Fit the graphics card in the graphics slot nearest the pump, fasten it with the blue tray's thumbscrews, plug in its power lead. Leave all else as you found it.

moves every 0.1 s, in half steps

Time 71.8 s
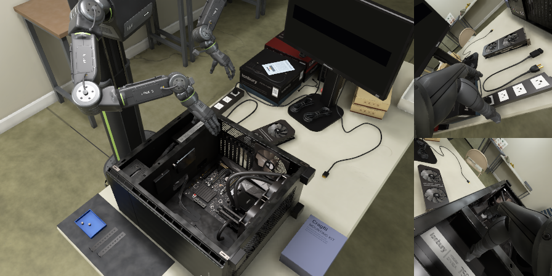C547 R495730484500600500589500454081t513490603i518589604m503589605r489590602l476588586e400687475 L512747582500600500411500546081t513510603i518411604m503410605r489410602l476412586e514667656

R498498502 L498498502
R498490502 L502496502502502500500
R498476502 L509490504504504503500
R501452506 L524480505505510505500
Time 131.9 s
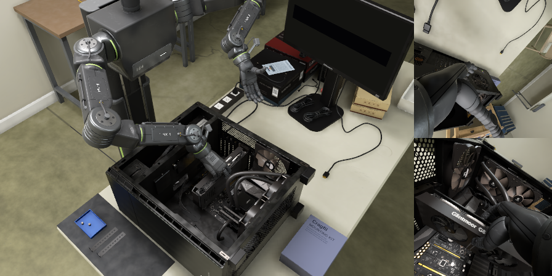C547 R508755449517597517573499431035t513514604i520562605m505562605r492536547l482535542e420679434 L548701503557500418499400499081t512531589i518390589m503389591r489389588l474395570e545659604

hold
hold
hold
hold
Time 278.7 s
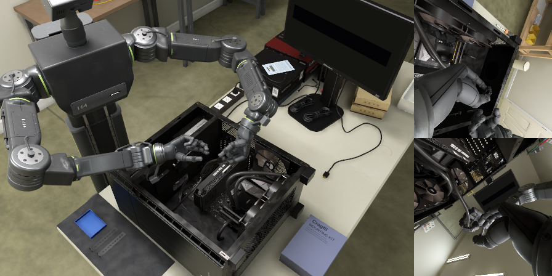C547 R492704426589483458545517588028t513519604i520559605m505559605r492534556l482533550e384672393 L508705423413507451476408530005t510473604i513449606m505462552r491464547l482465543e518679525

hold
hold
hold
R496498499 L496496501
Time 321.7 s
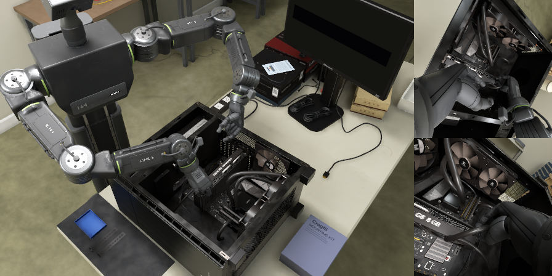C547 R492749427500598520565515426005t510528604i521544605m505548605r491536547l482536543e404695412 L509712455427531439456410507018t513482604i513439605m506463562r491466555l482467550e511668556

R498506502t504520493i497492497m499492497
Rt505522492i497491496m499491496
Rt505523491m499490496
hold
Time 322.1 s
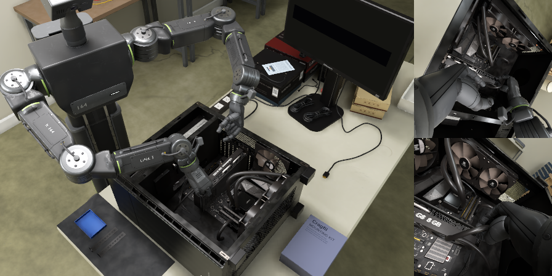C547 R493749427500598520566515426005t510529604i520544605m504548604r491536547l482536543e404695412 L509712455427531439456410507018t513482604i513439605m506463562r491466555l482467550e511669556

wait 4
R496502501
hold
R498500502
R500500500
R498500498
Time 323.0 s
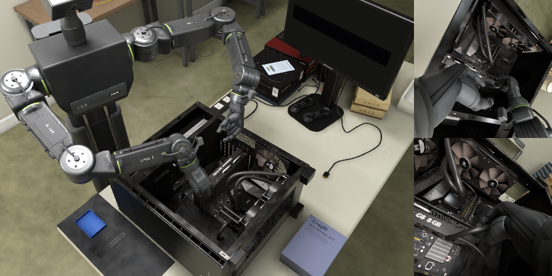C547 R493749427500598520565515426005t509529604i520544605m504548605r491536547l482536543e404695412 L509712455427531439456410507018t513482604i513439605m506463562r491466555l482467550e511669556

R496498499
R494498499
R496502499
Rt505517494i498494497m501493497
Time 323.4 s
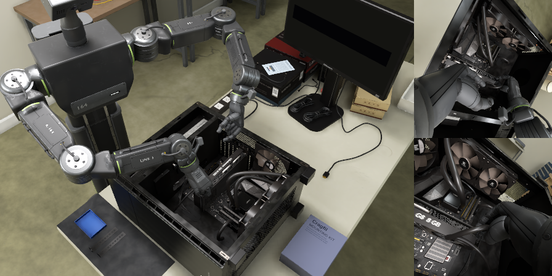C547 R492749427500598520565515426005t509529605i520544605m504548605r491536547l482536543e404695412 L509712455427531439456410507018t513482604i513439605m506463562r491466555l482467550e511669556

R498504500
R496504499t505519493i498492497m500492496
R498504502t504521492i498491497m499491496
Rt505523491i498490496m499490495
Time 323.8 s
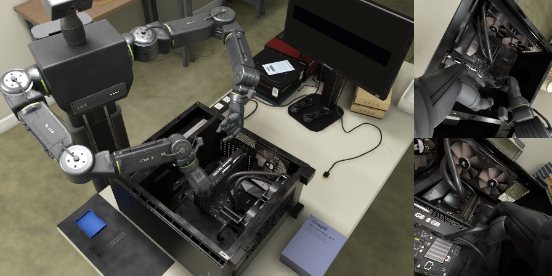C547 R492749427500598520566515426005t510529605i519545605m505548605r491536547l482536543e404695412 L509712455427531439456410507018t513482604i513439605m506463562r491466555l482467550e511669556

R498502502
R495500503t505523491
hold
R495498503
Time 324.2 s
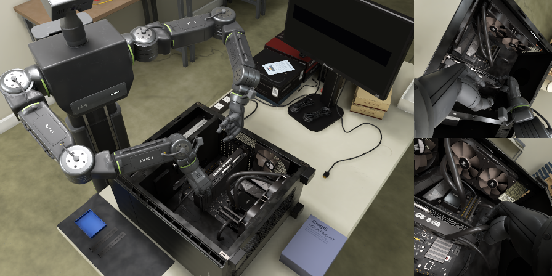C547 R492749427500598520565515426005t510529605i520544605m505548605r491536547l482536543e404695412 L509712455427531439456410507018t513482604i513439605m506463562r491466555l482467550e511669556

R495500505
R497502505
Rt505520493i498492497m500491497
R497504504t505522492i498491496m500490496
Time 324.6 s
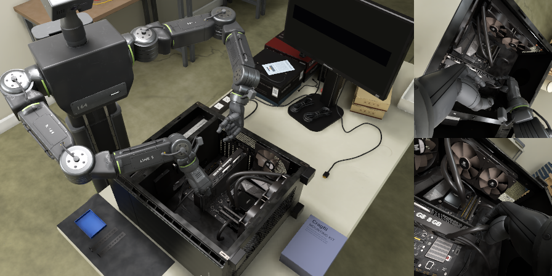C547 R492749427500598520565515426005t510529605i520545605m505548605r491536547l482536543e404695412 L509712455427531439456410507018t513482604i513439605m506463562r491466555l482467550e511669556

Rt505523491i498490496
hold
R499506504
R498508502
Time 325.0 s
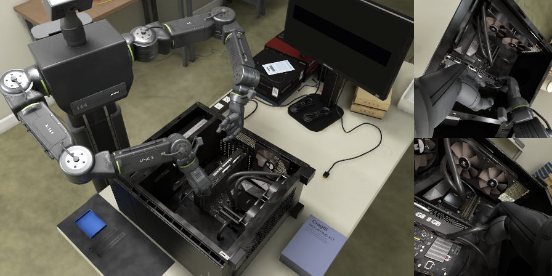C547 R492749427500598520565515426004t510529605i521544605m506548605r491536547l482536543e404695412 L509712455427531439456410507018t513482604i513439605m506463562r491466555l482467550e511669556

R498506502
hold
hold
R498504502
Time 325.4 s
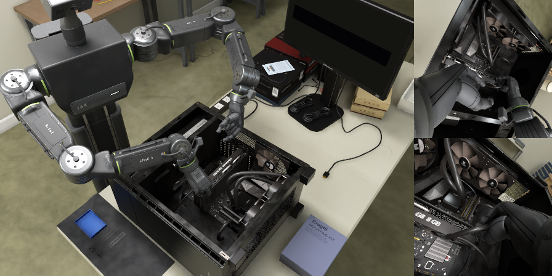C547 R492749427500598520565515426004t510529605i521544605m506548605r491536547l482536543e404695412 L509712455427531439456410507018t513482604i513439605m506463562r491466555l482467550e511669556

R496504499
hold
R498504502
R501502504
